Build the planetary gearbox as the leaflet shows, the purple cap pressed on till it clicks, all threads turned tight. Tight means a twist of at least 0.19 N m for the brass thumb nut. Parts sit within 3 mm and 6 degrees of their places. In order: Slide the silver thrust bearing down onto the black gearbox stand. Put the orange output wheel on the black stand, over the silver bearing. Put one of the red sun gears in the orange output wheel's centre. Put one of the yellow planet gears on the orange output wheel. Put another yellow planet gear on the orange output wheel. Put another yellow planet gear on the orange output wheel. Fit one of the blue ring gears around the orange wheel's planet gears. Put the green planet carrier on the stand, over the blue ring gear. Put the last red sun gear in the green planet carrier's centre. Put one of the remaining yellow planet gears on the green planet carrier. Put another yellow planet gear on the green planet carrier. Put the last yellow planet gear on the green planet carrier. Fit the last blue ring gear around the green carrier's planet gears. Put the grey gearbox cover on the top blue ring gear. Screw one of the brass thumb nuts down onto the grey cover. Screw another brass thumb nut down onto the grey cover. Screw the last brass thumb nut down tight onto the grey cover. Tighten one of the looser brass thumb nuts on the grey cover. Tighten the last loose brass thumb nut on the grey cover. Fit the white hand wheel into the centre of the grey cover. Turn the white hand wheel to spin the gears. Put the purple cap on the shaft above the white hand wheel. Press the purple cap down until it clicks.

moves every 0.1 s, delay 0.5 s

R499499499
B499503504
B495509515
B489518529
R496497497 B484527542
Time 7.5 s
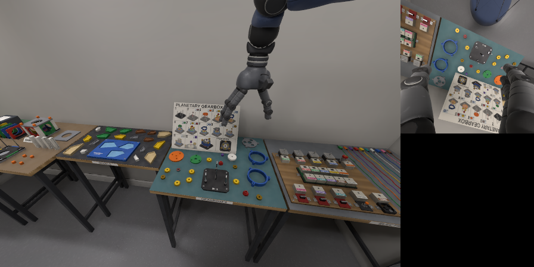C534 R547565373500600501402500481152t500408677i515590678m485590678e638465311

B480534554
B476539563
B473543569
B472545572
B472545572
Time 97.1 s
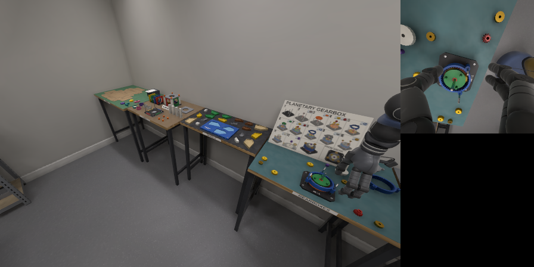C534 R657632349499600500455500411095t500436677i515554678m485552678e673480261

R507509485500505500500t500512485i500491498m500494499
R506507487500504500500t500512486i500494499m500495500
R506506488500504499500t500510491i500494499m500495500
R505506489500504499500t500508496
R504506491500503500500t500506499i500497500
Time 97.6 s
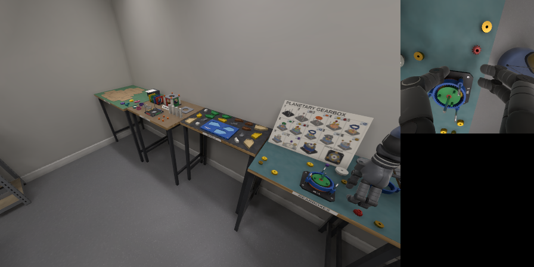C534 R662638339500600500444500417060t500450676i515534662m485532661e675482255

R503505493500503500500t500505500
R503504493t500506500
R502503494500502500500t500504499i500498499m500498499
R501501495t500502500i500499500m500500499
Rt500501499i500498499m500498499
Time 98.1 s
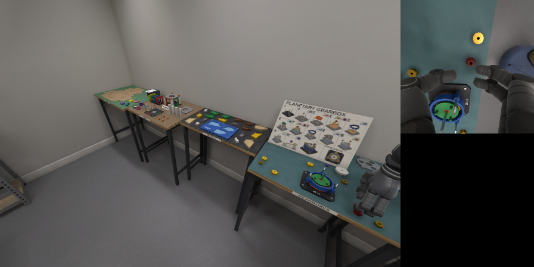C534 R666643333500600500437500422032t500469658i515524660m485523660e676483251

Rt500501501i500500501m500501501
Rm500501501
hold
R499504499i500501500
R498509499
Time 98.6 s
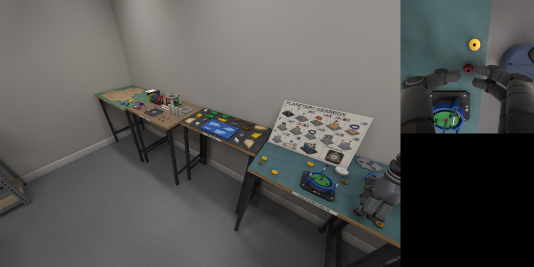C534 R668646330500600500434500425023t500476658i515522660m485521660e676484250

R498513499
R499514499
R499509499
R499502499
hold
hold
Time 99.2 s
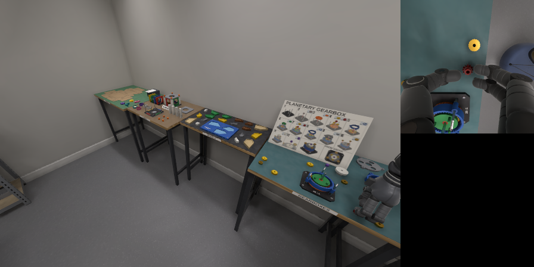C534 R668648330500600500434500425023t500477659i515522661m485522660e677485251

Rt500505500i500495500m500495500
hold
Rt500505500i500495500m500495500
Rt500503500i500494500m500495500
Rt500503500i500495500m500495500
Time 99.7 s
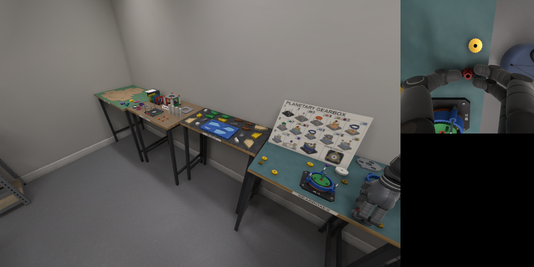C534 R667653330500600500434500425023t500477659i515522660m485522660e679488253

Rt500500499i500499499m500499499
Rt500502497i500498497m500498498
hold
R499498499t500504498i500497499m500497499
R499495499
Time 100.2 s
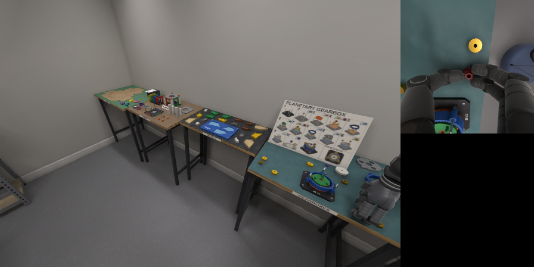C534 R667653330500600500434500425013t500481659i515517661m485517661e679488253

R498489501500501500500
R496481506500502500500
R492473512500504499500
R488467519500506499500
R485462525500507500500
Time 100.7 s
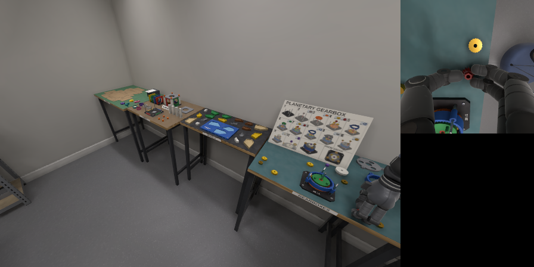C534 R667653330500600500434500425013t500481658i515517660m485516660e679488253

R484459529500508501500
R482464533500510500500e495495516
R478475538500512500500e498503528
R476487540500512500500
R479494536500510500500
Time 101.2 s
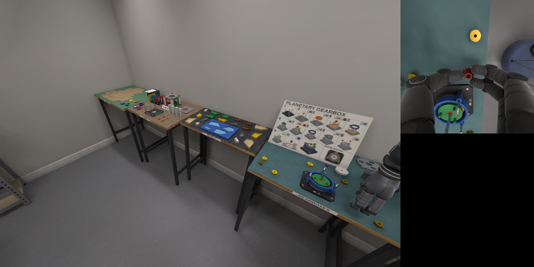C534 R664642335501600500430501429013t500481659i515517661m485516661e676484252

R484499527500508501500
R489505517500506501500
R494507508
R497503503501501500500
R498500500
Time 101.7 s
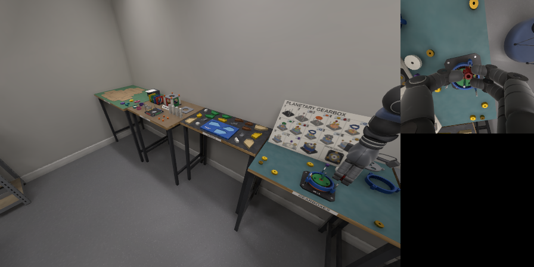C534 R654626355501600500417501444013t500481659i515517661m485516661e675482263

hold
hold
R501499500501496501500
R502500501501493502500
R501501500501495501500
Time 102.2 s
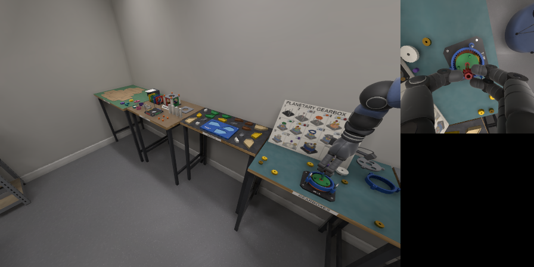C534 R649628364500600500412500452013t500481659i515517661m485516661e676487272

R500501499
R499502498500499500500
R499504499
R499508499
R500512499
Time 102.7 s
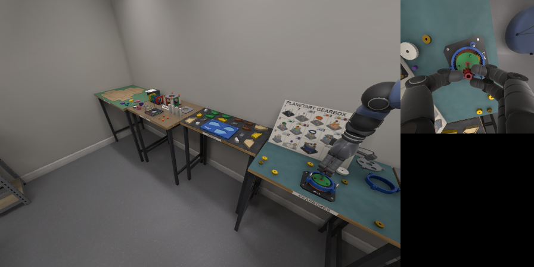C534 R649629364498600501415499448013t500481659i515517661m485516661e676488271

R500517499
R500519500i500496498m500495498
R499515500
R499508499e502506505
R499503499
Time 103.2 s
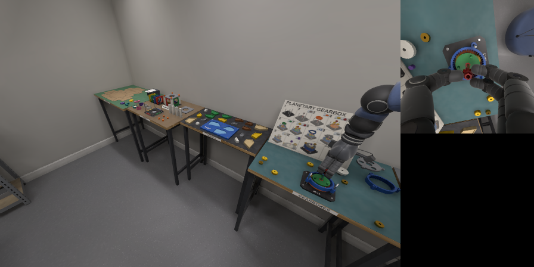C534 R649632364498600501416499446013t500481659i515517661m485517661e677490272

hold
hold
hold
Rt500501500i500498499m500498499
Rt500499500i500499500m500499500
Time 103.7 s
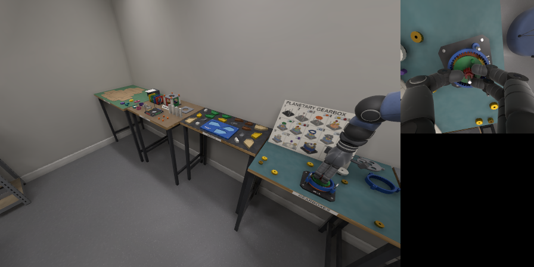C534 R649640364498600501416499446013t500482659i515517661m485517661e679495275

Rt500498500i500502500m500502500
R500498499t500497500i500503500m500503500
R500498499t500496500i500505500m500505500
Rt500493500i500508500m500508500
Ri500506499m500507499
R499498499m500504499
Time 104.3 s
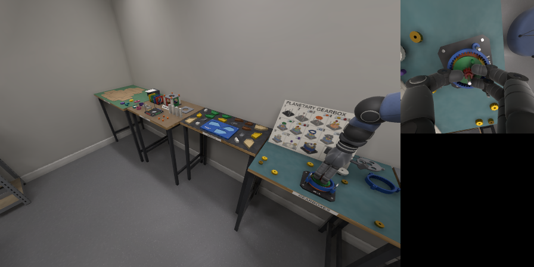C534 R649641364498600501416499446013t500481659i515517661m485517661e679495275

hold
hold
R499493499
R499482499
R499474500500501500500
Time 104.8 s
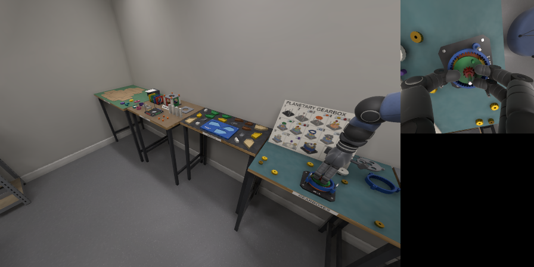C534 R649641364498600501416499446028t500474659i515525661m485524661e679495275

R500471502
R504477512500504500500
R509488525500508500500
R512500535499511499500
R513507539499512499500e503523534
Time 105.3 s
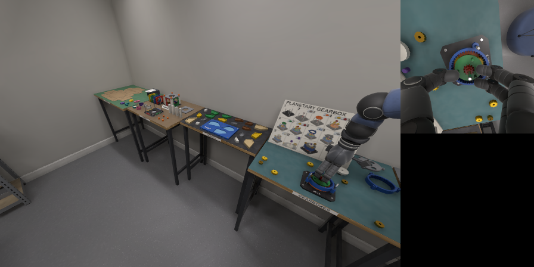C534 R649636364498600501416499446030t500473659i515526660m485525660e678493274

R512513538500512499500
R511521532501511499500e504529532
R509526527501509499500e509539527
R508527523501507499500e507536524
R507524519501506499500
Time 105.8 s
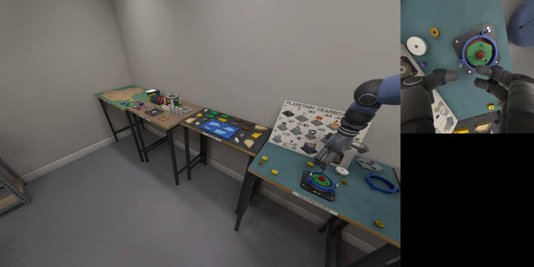C534 R653630377499600500409499458030t500473659i515526660m485525660e676491279

R504517515501505499500
R502511510501503499500
R501505504501502499500
hold
hold
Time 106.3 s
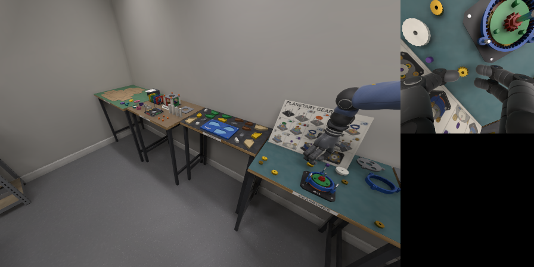C534 R659643393499600499403499474030t500473659i515526660m485525660e678507295

hold
R499502499
R499506499500501500500
R499509499
R499509498
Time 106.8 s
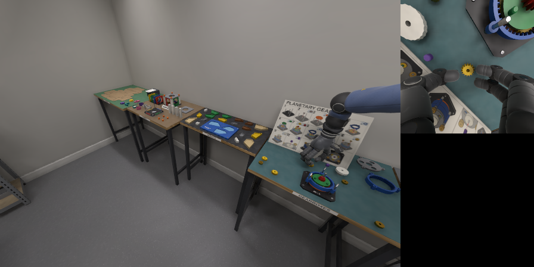C534 R660648397500600500402500479030t500473659i515526660m485525660e677510301

R499505498
hold
hold
hold
hold
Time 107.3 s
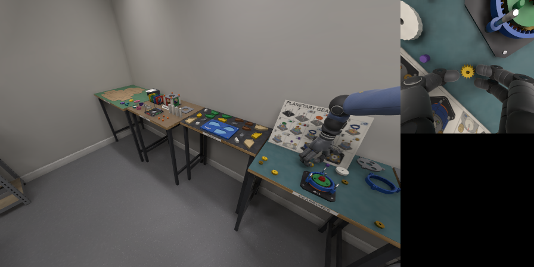C534 R660652397500600500402500480030t500473659i515526660m485525660e677511302

Rt500507500i500495500m500495500
hold
Ri500495500m500495500
Rt500503500i500495500m500495500
Rt500498499i500499499m500499499
Rt500500498i500498499m500498499
Rt500502497
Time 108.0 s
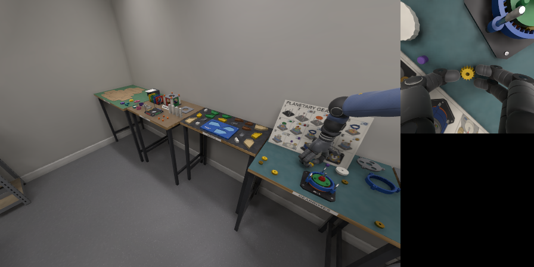C534 R660653397500600500402500480025t500476659i515524660m485523660e677512302

Ri500498499m500498499
R499497499t500503499
R499494499i500497499
R499488497
R498480495
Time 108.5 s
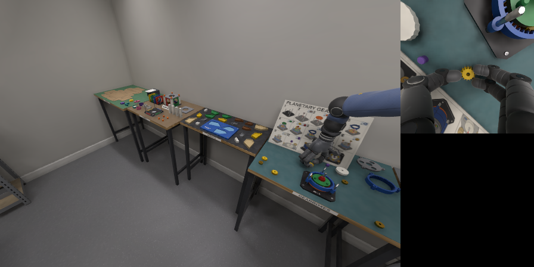C534 R660653397500600500402500480020t500477658i515520660m485520660e677512302

R497472490500498500500
R495465484500497500500
R494461478500497500500e499477478
R493458475500497500500e492465478
R492462470499496500500e488460477
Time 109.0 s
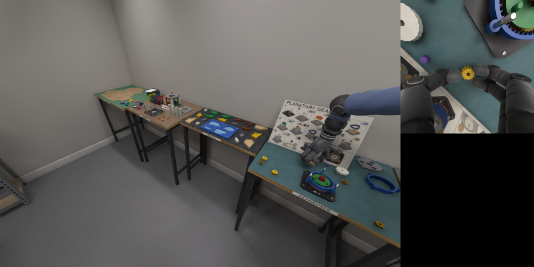C534 R660649396500600500402500480020t500478658i515520660m485520660e677511301

R489473461499494500500e484456476
R488484453499493500500e488464470
R487491449499493500500e498480465
R489497453499493501500e503492468
R490501462499494501500e504496475
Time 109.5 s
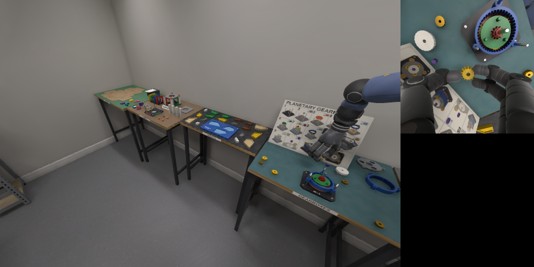C534 R657630386500600501403501475020t500478658i515520660m485520660e677499288

R493509473e504503488
R496519487499499500500e507511502
R498525496
R499522499
R499514499
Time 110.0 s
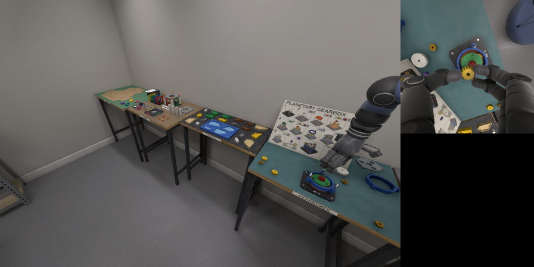C534 R652625362500600501407501463020t500478658i515520660m485520660e673483270

R499504499
hold
R499498499
hold
R500500499500498501500
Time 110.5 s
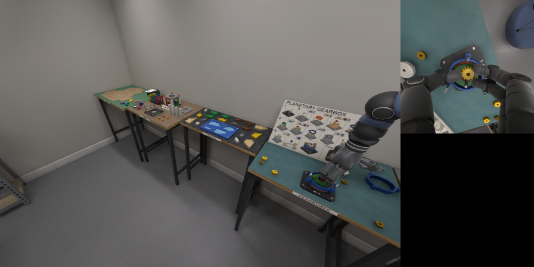C534 R651636357500600500408500461020t500478658i515520660m485520660e676487269

R500503500499496502500
R500505500498496502500
R500505499
R499504499500499500500
R499504499
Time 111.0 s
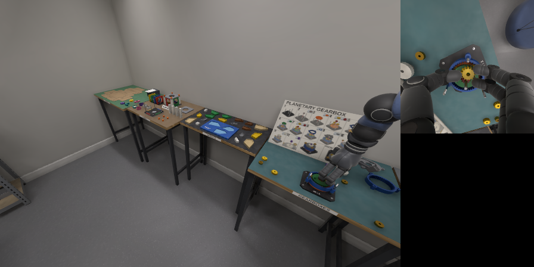C534 R651636357500600500408500460020t500478658i515520660m485520660e677488270

R499504499
R499505499
R499504499
hold
hold
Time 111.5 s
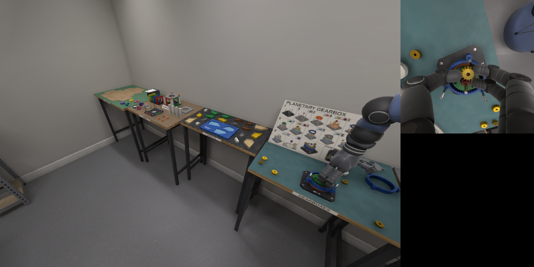C534 R651640357498600498410497456020t500478658i515520660m485520660e678491272

hold
hold
Rt500501500i500498499m500499500
Rt500501500i500499500m500499500
Rt500499500i500502500m500502500
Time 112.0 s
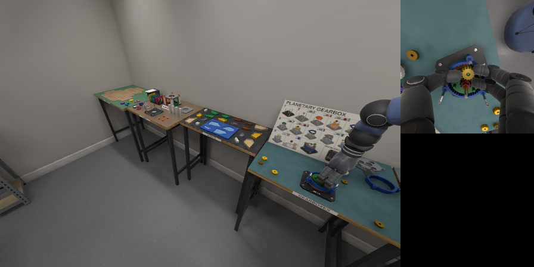C534 R651642358498600498410497456020t500477658i515520660m485520660e678492273

Rt500497500i500503500m500503500
Rt500495500i500505500m500505500
Rt500496500
Rt500498500
hold
R499493499
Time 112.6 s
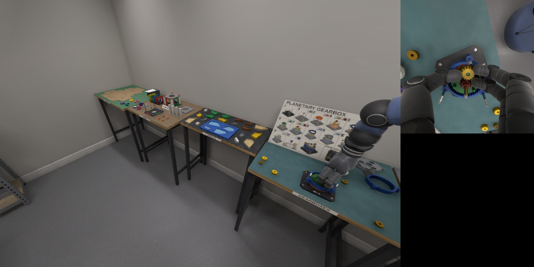C534 R651642358498600498410497456020t500477659i515520660m485520660e678492273

R499482499
R498473500500499500500
R495470501500498500500
R486475506500494500500e490486505
R473485513500488499500
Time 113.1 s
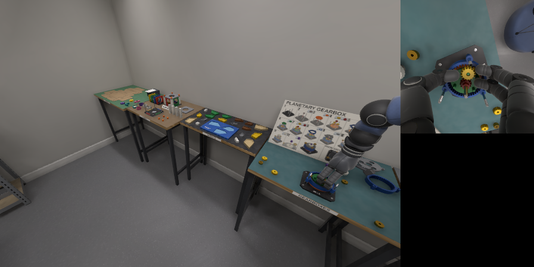C534 R651642358498600498410497456030t500473659i515525660m485525660e678492273

R463495519500484499500
R460505521501483500500e498512533
R461511520501483500500e500518534
R463515518501484500500e496515537
R464517517501485501500e491510538
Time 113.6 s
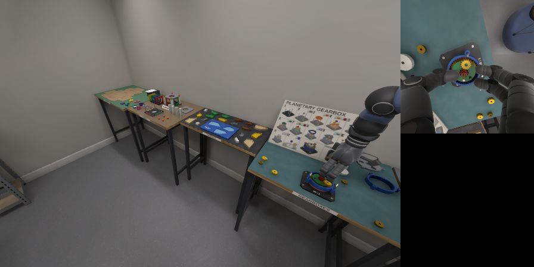C534 R648630359498600498412497452030t500473659i515525660m485525660e674485271

R464518518501485501500
R464519518502484500500
R466518517502485500500e488513536
R470516515502487501500e491515531
R476513512501489501500e491510525
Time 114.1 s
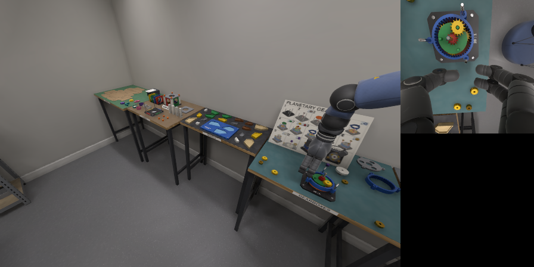C534 R628634370500600498431499427030t500473659i515525660m485525660e670487290

R481509509501491501500e490506520
R487505506501495501500
R494501502501498501500
hold
hold
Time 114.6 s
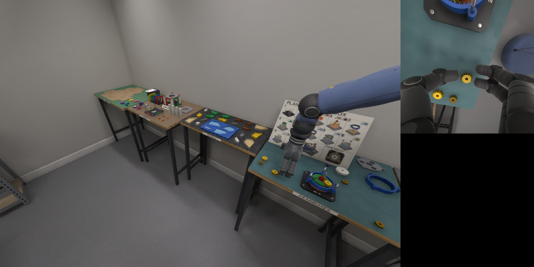C534 R609645379501600499454500411030t500473659i515525660m485525660e661491311

hold
R499502499
R499506499
R499509500
R499509500
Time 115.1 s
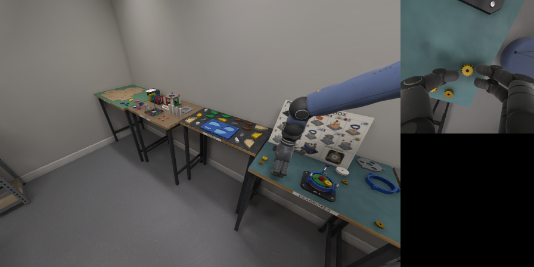C534 R604648382500600500463500407030t500473659i515525660m485525660e658492317

R499506499
hold
hold
hold
Rt500506500i500496500m500496500
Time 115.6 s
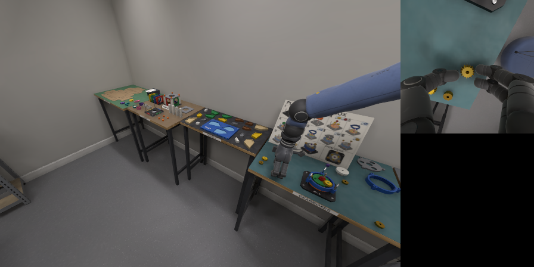C534 R603651383500600500462500407030t500473659i515525660m485525660e657494318

Rt500507500i500495500m500495500
Ri500495500m500495500
Rt500503500i500495500m500495500
Rt500498500i500499500m500499500
Rt500500498i500498498m500498498
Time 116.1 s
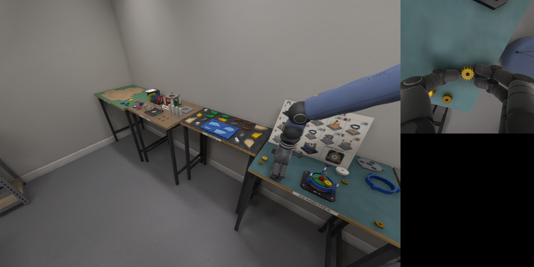C534 R603653383500600500462500407030t500473659i515525660m485525660e657495319

Rt500502497
R499496499t500503499i500497499m500497499
R500492498
R505485496t500503499
R512479493
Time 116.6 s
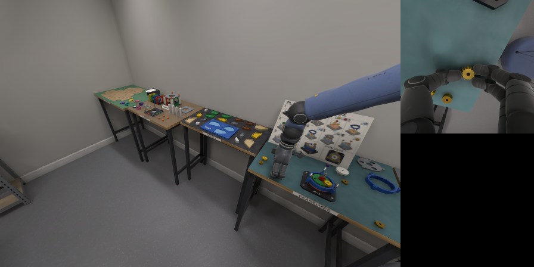C534 R603653383500600500462500407020t500477659i515520661m485520661e657495319

R522474489500499500500
R530472485
R532471484500498499500
R532471484500498499500e503477466
R533472483e489462469
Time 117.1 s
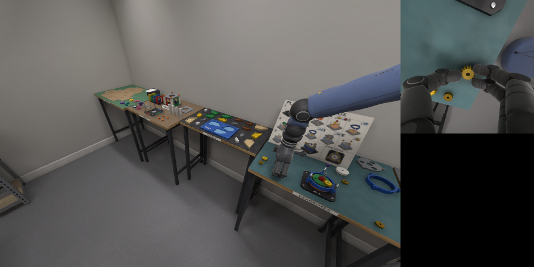C534 R605648382500600500462500407020t500477659i515520660m485520660e659493316

R537471481499498499500e493468465
R540477480e504485464
R540487480500498500500e507494469
R530501485e508502483
R516515492
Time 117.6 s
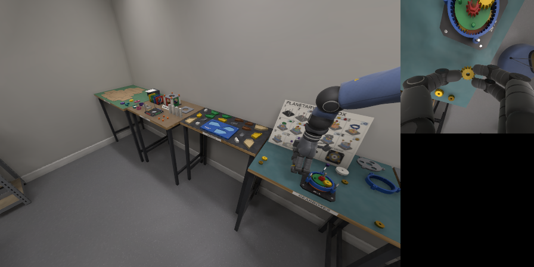C534 R622634374499600501465501406020t500477659i515520660m485520660e666486296

R506522497
R501521499
R499513499500500499500
hold
hold
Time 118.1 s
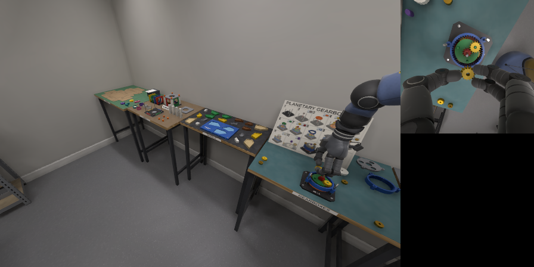C534 R641628366499600501468500405020t500477659i515520660m485520660e667477279

hold
R499499499
R499502500500498500500
R499504501499497500500
R500505501499498500500
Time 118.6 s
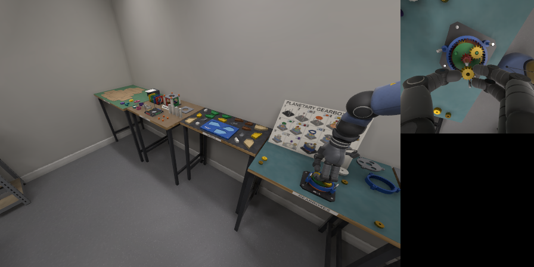C534 R642636365500600500468500405020t500477659i515520660m485520660e669482282

R500505499500499500500
R499504498
R499504498
R499504499
R499504499
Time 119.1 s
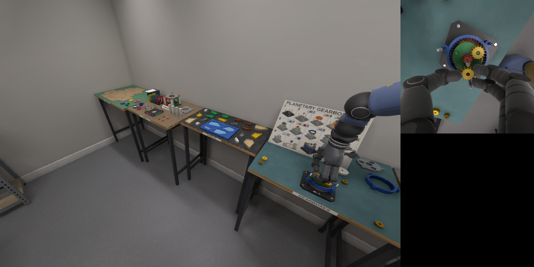C534 R642638366500600499470499405020t500477659i515520660m485520660e669483284

hold
hold
hold
Rt500502499i500499499m500499499
Rt500501500i500499500m500499500
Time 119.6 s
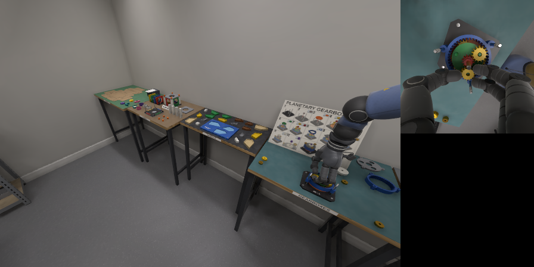C534 R642641366500600499471499404020t500477659i515520660m485520660e670485285

Rt500498500i500502500m500502500
Rt500497500i500503500m500503500
Rt500495500i500505500m500505500
Rt500497500i500505500m500505500
Ri500503500
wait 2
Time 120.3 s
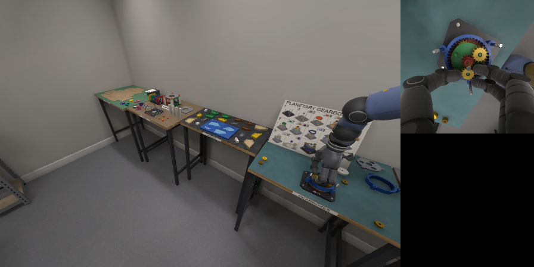C534 R642642366500600499471499404021t500477659i515520660m485520660e670486285

hold
R499493499
R499483499
R498473499500499500500
R497468501500498500500
R491475507500490500500e488485503
